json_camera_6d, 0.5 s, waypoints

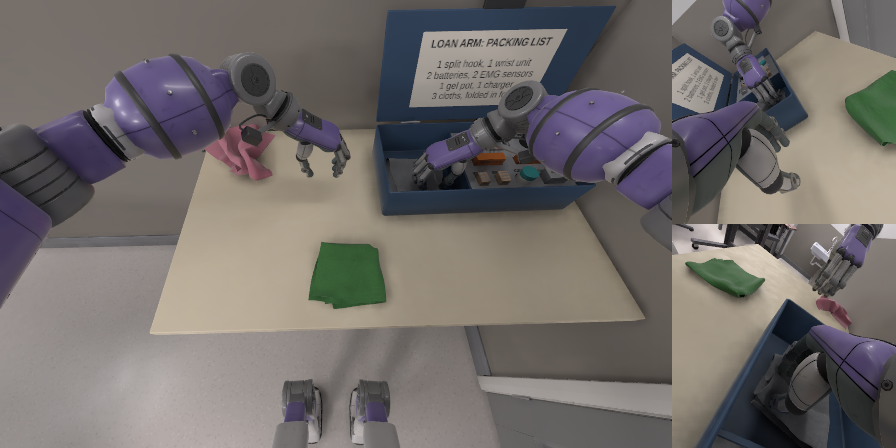R 233 -95 611, 0 50 87, -100 0 0, 34, tips 15 22 125, 21 71 125, 4 72 125, -12 72 122. L -28 -114 546, 0 50 87, -100 8 -4, 41, tips 15 -19 124, 21 -75 126, 4 -75 125, -12 -75 122. Base. Head 0 60. Camera 1289, 0 -50 -87
{"right": {"position": [0.233, -0.095, 0.611], "rotation": [0.001, 0.866, -0.500, -1.000, 0.000, -0.001], "gripper": 0.034, "thumb": [0.015, 0.022, 0.125], "index": [0.021, 0.071, 0.125], "middle": [0.004, 0.072, 0.125], "ring": [-0.012, 0.072, 0.122]}, "left": {"position": [-0.028, -0.114, 0.546], "rotation": [0.089, 0.864, -0.496, -0.996, 0.078, -0.043], "gripper": 0.041, "thumb": [0.015, -0.019, 0.124], "index": [0.021, -0.075, 0.126], "middle": [0.004, -0.075, 0.125], "ring": [-0.012, -0.075, 0.122]}, "base": [0.000, 0.000, 0.000], "head": [-0.001, 1.049]}

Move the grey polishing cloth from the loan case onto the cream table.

{"right": {"position": [0.233, -0.086, 0.626], "rotation": [0.000, 0.866, -0.500, -1.000, 0.000, 0.000], "gripper": 0.033, "thumb": [0.015, 0.022, 0.124], "index": [0.021, 0.071, 0.125], "middle": [0.004, 0.071, 0.125], "ring": [-0.012, 0.071, 0.122]}, "left": {"position": [-0.028, -0.114, 0.546], "rotation": [0.089, 0.864, -0.496, -0.996, 0.078, -0.043], "gripper": 0.041, "thumb": [0.015, -0.018, 0.124], "index": [0.021, -0.075, 0.125], "middle": [0.004, -0.075, 0.125], "ring": [-0.012, -0.075, 0.121]}, "base": [0.000, 0.000, 0.000], "head": [-0.001, 1.049]}
